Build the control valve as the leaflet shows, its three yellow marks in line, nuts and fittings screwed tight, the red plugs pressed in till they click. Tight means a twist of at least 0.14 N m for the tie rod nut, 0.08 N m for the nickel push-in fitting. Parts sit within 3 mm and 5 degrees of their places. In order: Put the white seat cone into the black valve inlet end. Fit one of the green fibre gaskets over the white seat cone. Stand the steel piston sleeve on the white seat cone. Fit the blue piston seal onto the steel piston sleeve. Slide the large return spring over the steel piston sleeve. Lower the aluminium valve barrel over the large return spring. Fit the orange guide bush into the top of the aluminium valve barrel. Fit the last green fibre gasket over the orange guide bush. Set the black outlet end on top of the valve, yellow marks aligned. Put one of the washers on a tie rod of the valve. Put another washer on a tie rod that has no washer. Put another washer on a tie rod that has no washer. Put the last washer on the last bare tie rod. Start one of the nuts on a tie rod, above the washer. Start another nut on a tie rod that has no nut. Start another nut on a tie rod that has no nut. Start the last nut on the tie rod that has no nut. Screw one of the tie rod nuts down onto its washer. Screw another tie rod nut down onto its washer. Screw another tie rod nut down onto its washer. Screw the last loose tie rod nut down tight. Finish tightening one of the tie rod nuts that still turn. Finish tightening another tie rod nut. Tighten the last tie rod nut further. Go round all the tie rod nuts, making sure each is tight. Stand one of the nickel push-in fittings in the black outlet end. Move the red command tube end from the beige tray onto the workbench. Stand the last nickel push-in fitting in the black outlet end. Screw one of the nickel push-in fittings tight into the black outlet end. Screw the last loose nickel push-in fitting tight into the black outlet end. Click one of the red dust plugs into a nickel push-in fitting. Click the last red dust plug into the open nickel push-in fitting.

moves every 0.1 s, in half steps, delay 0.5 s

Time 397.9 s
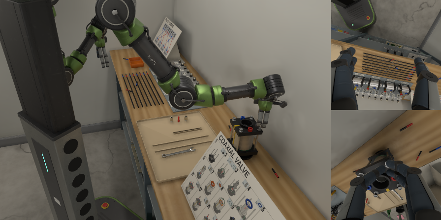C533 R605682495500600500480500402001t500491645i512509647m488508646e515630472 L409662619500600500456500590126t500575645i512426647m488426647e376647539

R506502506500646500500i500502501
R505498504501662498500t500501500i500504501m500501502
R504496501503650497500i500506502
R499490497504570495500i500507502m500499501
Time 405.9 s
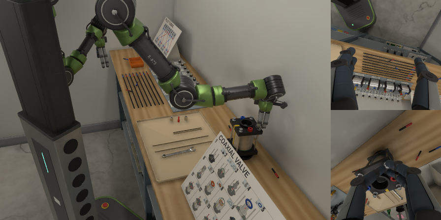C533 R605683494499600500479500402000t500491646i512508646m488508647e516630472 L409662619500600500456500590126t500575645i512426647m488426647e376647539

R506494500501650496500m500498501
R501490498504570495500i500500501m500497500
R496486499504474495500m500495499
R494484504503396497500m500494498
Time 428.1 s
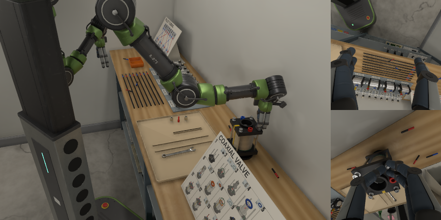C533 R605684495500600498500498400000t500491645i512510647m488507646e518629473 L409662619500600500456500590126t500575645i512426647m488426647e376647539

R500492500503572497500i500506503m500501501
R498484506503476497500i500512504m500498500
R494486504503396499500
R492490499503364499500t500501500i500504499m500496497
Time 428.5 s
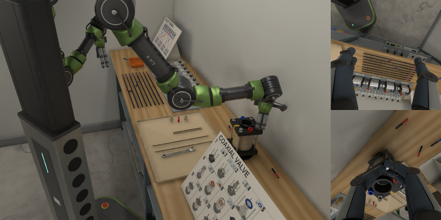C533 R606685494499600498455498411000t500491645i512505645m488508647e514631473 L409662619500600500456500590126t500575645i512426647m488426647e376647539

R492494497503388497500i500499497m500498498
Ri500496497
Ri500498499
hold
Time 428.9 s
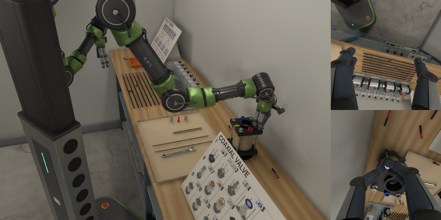C533 R606684495499600499429498430002t500490645i512508648m488510649e508635474 L409662619500600500456500590126t500575645i512426647m488426647e376647539

Ri500499501
hold
R498498499500492500500
R496504499500450500500
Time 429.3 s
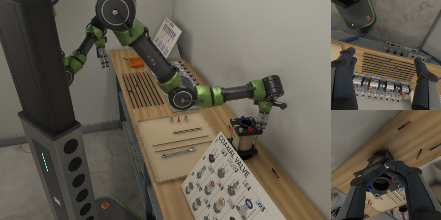C533 R605683495500600500476500403000t500491645i512509646m488508646e514631472 L409662619500600500456500590126t500575645i512426647m488426647e376647539

R496510501500418500500
R496512501500460500500
R498514499502538501500
R503506503500610500500
R506502506500648500500t500499500i500501500m500501501
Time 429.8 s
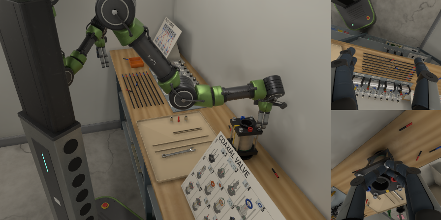C533 R605683495500600500479500402000t500491645i512508647m488508646e515630472 L409662619500600500456500590126t500575645i512426647m488426647e376647539

R507500504501662498500i500503500m500501502
R506496502503652497500i500505500
R501490498504570495500i500506501
R496484499504474495500i500505502m500495499
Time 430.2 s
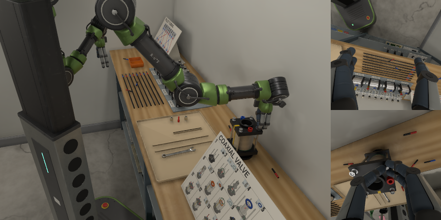C533 R605685494500600499500499400000t500491645i512507647m488508646e519628472 L409662619500600500456500590126t500575645i512426647m488426647e376647539

R495482502501396496500
R497484508501356498500t500501500i500496500m500496497
R496496507503340499500m500500498
R490508503504350499500i500496499m500501499
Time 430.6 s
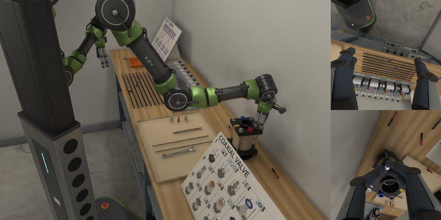C533 R606685494498600499430497429002t500490645i512508646m488511648e509634474 L409662619500600500456500590126t500575645i512426647m488426647e376647539

R492516499504430499500m500502501
R495514496504526499500
R500510500502606501500m500504503
R505506504502648501500m500506504
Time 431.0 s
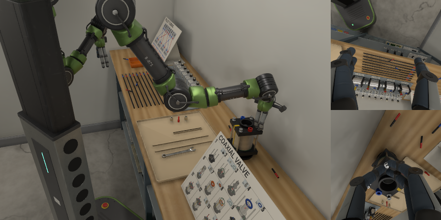C533 R606683495499600498452498412002t500490645i512512648m488507647e511633473 L409662619500600500456500590126t500575645i512426647m488426647e376647539

R505504504502664501500m500508505
R504504501503652499500m500509505
R498500499503570497500m500510505
R494496500501474496500m500510504
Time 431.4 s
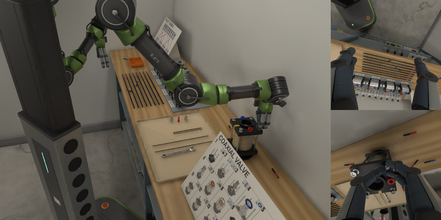C533 R606684495501600500500500400000t500491645i512508647m488506645e519628472 L409662619500600500456500590126t500575645i512426647m488426647e376647539

R494492504501396498500
R497490508501356498500m500502500
R496496507503340499500m500495498
R491506501504350499500m500493497
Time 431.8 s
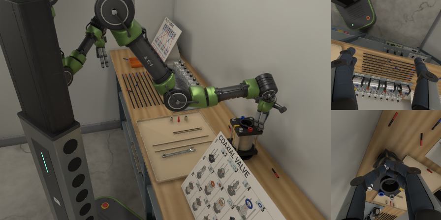C533 R606684494498600499430498429000t500491645i512508647m488508647e509634474 L409662619500600500456500590126t500575645i512426647m488426647e376647539

R492514497504432499500m500494497
R496514494504528499500
R502506501503606499500m500496498
R504498506500646500500m500495499
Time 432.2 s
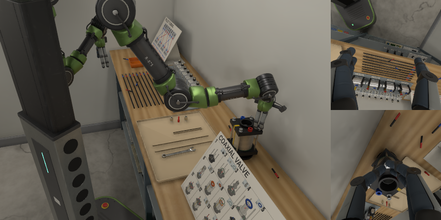C533 R606683495499600498452498412004t500491645i512508647m488516650e512633473 L409662619500600500456500590126t500575645i512426647m488426647e376647539

R507496504501662498500m500494499
R506492500501652496500i500499500m500494499
R503478499504570495500m500494499
R498464499503474497500
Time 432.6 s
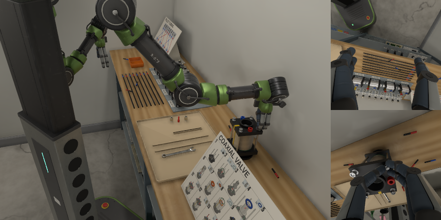C533 R605685495500600499500499400001t500491645i512508647m488509647e519628472 L410662619500600500456500590126t500575645i512426647m488426647e376647539

R497466501503396497500i500498500m500497499
R501476498501372498500i500499500m500502500
R527490469503432499500m500504501
R552498440503510499500i500501500m500504501
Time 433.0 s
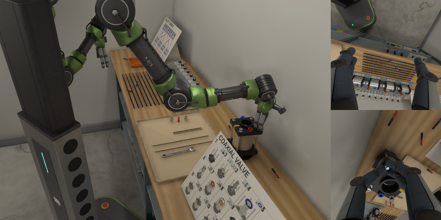C533 R606685494498600499430498429000t500491646i512508647m488508647e509634474 L409662619500600500456500590126t500575645i512426647m488426647e376647539

R550500441503546499500
R533498460501542498500m500502500
hold
hold
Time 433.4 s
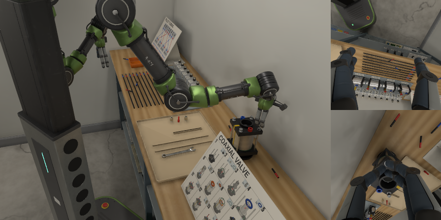C533 R606681494499600499451499413000t500491646i512507647m488503646e512633473 L409662619500600500456500590126t500575645i512426647m488426647e376647539

hold
hold
hold
hold
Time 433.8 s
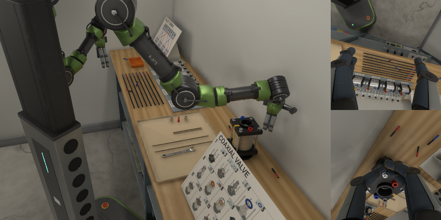C533 R612681487499600500448500414000t500491646i512508647m488507647e517629470 L410662619500600500456500590126t500575645i512426647m488426647e376647539

hold
hold
hold
R482496517500454500500
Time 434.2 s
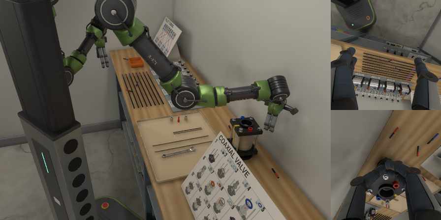C533 R614681486500600500443500418000t500491646i512508647m488508646e517629470 L409662619500600500456500590126t500575645i512426647m488426647e376647539

R465496534499408502500
R450496548500368500500
R445496551502358501500
R455496538502390501500
R472500520
R487506508
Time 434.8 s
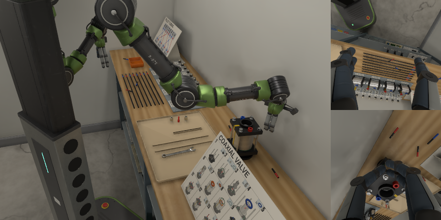C533 R614681486500600500444500417000t500491646i512508647m488508646e517629470 L409662619500600500456500590126t500575645i512426647m488426647e376647539

R494514500
R496520499
R496520499500508500500
R497518501500548500500
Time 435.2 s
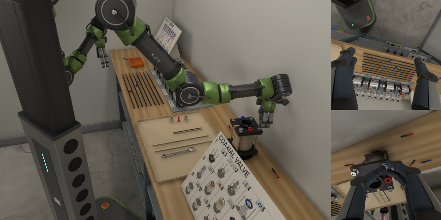C533 R606681494500600499511499401000t500491646i512508647m488508646e521626472 L409662619500600500456500590126t500575645i512426647m488426647e376647539

R499512504500596500500
R502504507500636500500
R506500508501658498500
R507498504501666498500m500499501
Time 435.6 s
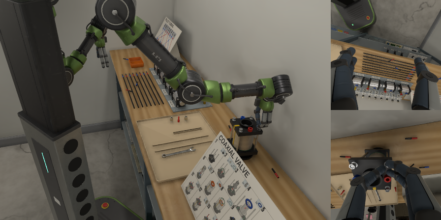C533 R605683494500600500523500403000t500491646i512508647m488508646e523625472 L409662619500600500456500590126t500575645i512426647m488426647e376647539

R504494499501652496500t500499500m500498501
R499490497503568497500m500496501
R494486498503472497500m500495499
R494482504503394497500i500501500m500494498
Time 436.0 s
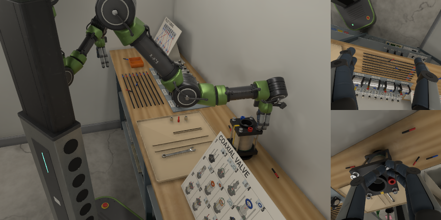C533 R605685494499600499486499401000t500491645i512508647m488509646e517629472 L409662619500600500456500590126t500575645i512426647m488426647e376647539

R495484509501356498500t500501500m500501499
R495494509503340499500i500499500
R490508503503350499500i500499500
R492516497504430499500
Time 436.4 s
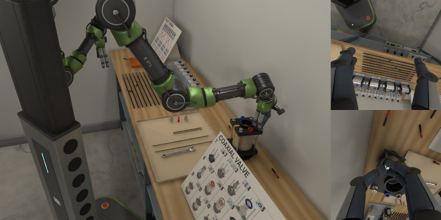C533 R606684494498600499421498439001t500490646i512508647m488509648e508635474 L409662619500600500456500590126t500575645i512426647m488426647e376647539

R496516494504526499500
R501512498502606501500m500503501
R505506504502648501500m500505503
R505504504500664500500m500509505
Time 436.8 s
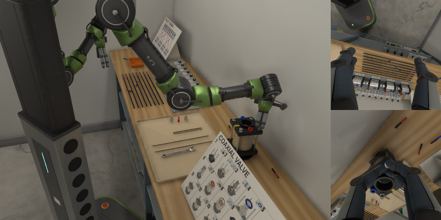C533 R605683495499600498471498404000t500491646i512508647m488506647e515631473 L409662619500600500456500590126t500575645i512426647m488426647e376647539

R506500502503652499500
R500496500503570497500m500509505
R494492500503474497500m500508504
R494484504501396496500m500500501
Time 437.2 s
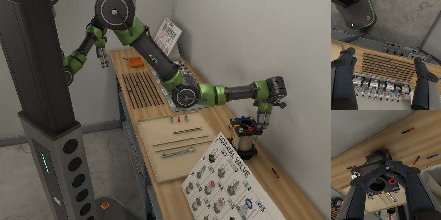C533 R605684494500600499485499401000t500491645i512508647m488505644e517629472 L409662619500600500456500590126t500575645i512426647m488426647e376647539

R495484509501356498500i500499499m500495498
R494494506503340499500i500498498m500494497
R490508503504350499500i500498499
R492516497504432499500i500500501
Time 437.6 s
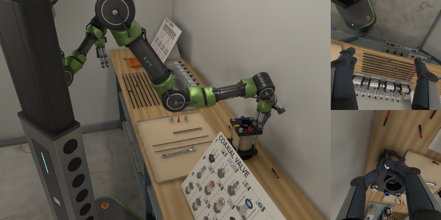C533 R606684494498600500421498438002t500491645i512508647m488512648e508635474 L409662619500600500456500590126t500575645i512426647m488426647e376647539

R498516495503528499500i500501501m500499499
R503510499502606501500i500502502m500499499
R507506504500646500500i500505503m500498499
R506502502500662500500i500510505m500499500
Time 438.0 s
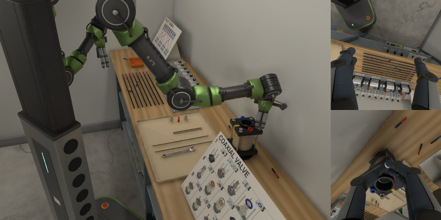C533 R605683495499600498471498404001t500491645i512508646m488510648e515631473 L409662619500600500456500590126t500575645i512426647m488426647e376647539

R504496499501652496500i500513505m500500501
R497492497503572497500i500515505
R492488497503476497500i500515504
R492486504503396499500
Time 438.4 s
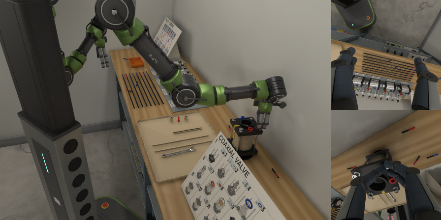C533 R605684495500600499484499401000t500491645i512504645m488508646e516629472 L409662619500600500456500590126t500575645i512426647m488426647e376647539

R497484508501356498500i500498499
R497496508503340499500i500491497
R493508502504350499500i500489497
R492516497504432499500i500492497
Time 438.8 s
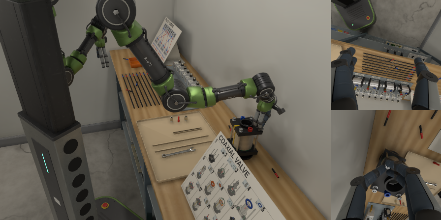C533 R606684495498600499424498435000t500491645i512508647m488508647e508635474 L409662619500600500456500590126t500575645i512426647m488426647e376647539

R496514494504528499500
R503506499503606499500i500496499
R505502504500646500500i500496498m500502500
R505500504501662498500i500497499m500503501
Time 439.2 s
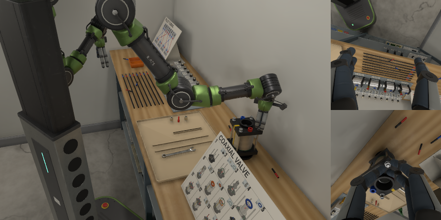C533 R605683495499600498471498404004t500491645i512516649m488508647e515631473 L409662619500600500456500590126t500575645i512426647m488426647e376647539

R504496501501652496500i500498500m500504501
R498490499503572497500i500501501
R494484500503476497500i500504503m500500501
R494482506503396499500
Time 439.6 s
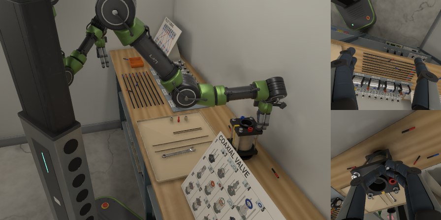C533 R605685494499600499484499401000t500491646i512508646m488507646e516629472 L409662619500600500456500590126t500575645i512426647m488426647e376647539

R494484511503356499500i500505501m500497499
R495494509503340499500i500503499
R492508504505350498500i500501497
R494514498504432499500i500499499
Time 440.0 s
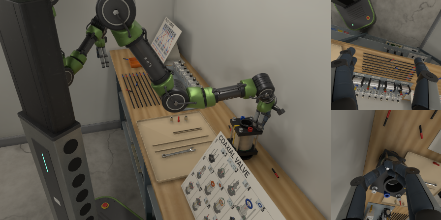C533 R606685494498600499422498438000t500491646i512505645m488511647e507635474 L410662619500600500456500590126t500575645i512426647m488426647e376647539

R498516495503528499500i500498500
R503506497500606500500
R506500502500646500500i500498501m500501501
R506498502501662498500i500500502m500502502
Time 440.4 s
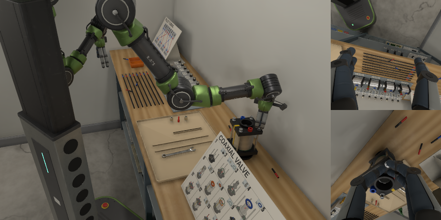C533 R605683495499600498471498404001t500491646i512510647m488509647e515631473 L409662619500600500456500590126t500575645i512426647m488426647e376647539

R504494499501652496500i500503504m500503503
R498480499504572495500i500505504
R494466500503476497500i500508504
R492468504503396499500i500510502m500499500
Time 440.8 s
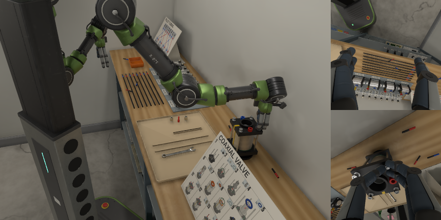C533 R605685495499600499484499401000t500491646i512507645m488507646e516629472 L409662619500600500456500590126t500575645i512426647m488426647e376647539

R498476499501370498500i500508499m500498499
R527490471503432497500i500499497m500498498
R552498440503510497500i500495497
R552500440503548499500i500494498
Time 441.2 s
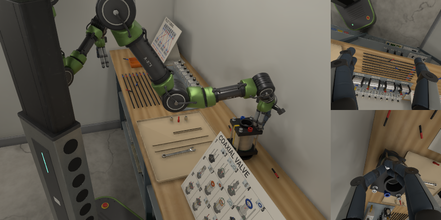C533 R606684494498600499422498438000t500491646i512506648m488510648e508635474 L410662619500600500456500590126t500575645i512426647m488426647e376647539

R535498459
hold
R502496494
hold
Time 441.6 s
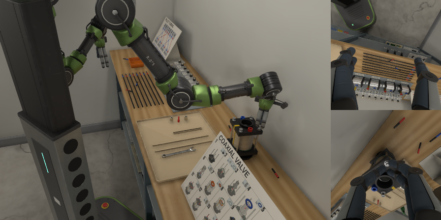C533 R606681494499600499458498409004t500491646i512514649m488509648e514631472 L409662619500600500456500590126t500575645i512426647m488426647e376647539

hold
hold
hold
hold
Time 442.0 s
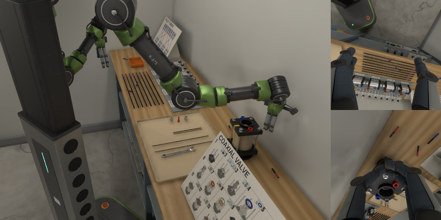C533 R613681487499600500444500417000t500491646i512509646m488508647e517629470 L410662619500600500456500590126t500575645i512426647m488426647e376647539

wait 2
R481496519500454500500
R465496534500408500500
R452494549500368500500
R447496550500360500500
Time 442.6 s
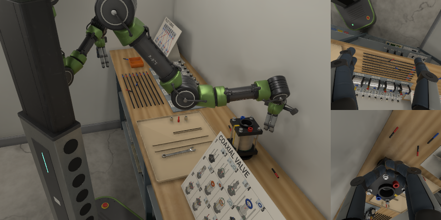C533 R614681486500600500443500418000t500491646i512509646m488508647e517629470 L410662619500600500456500590126t500575645i512426647m488426647e376647539

R460496537503392499500
R472500520502434501500
R487506506
R494514500
